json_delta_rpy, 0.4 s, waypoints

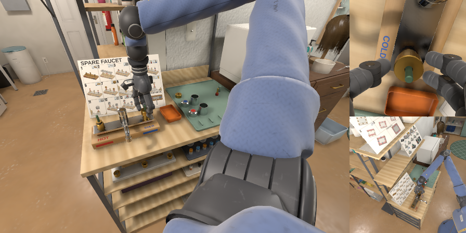R 546 -493 108, 1 0 -100, 93 -36 1, 46, tips 0 -35 177, 15 34 178, -15 33 178. Base. Head -56 37. Camera 102 -80 522, 44 -66 -61, -83 -56 0

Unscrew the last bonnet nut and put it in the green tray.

{"arm": {"position": {"x": 0.2, "y": -0.1, "z": -0.1}, "rotation": {"roll": 0.1, "pitch": 0.1, "yaw": 1.2}, "grip": 0.24, "thumb": {"thumb_x": 0.0, "thumb_y": 4.5, "thumb_z": 0.0}, "index": {"index_x": 0.0, "index_y": -4.5, "index_z": 0.0}, "middle": {"middle_x": 0.0, "middle_y": -6.0, "middle_z": 0.0}}}
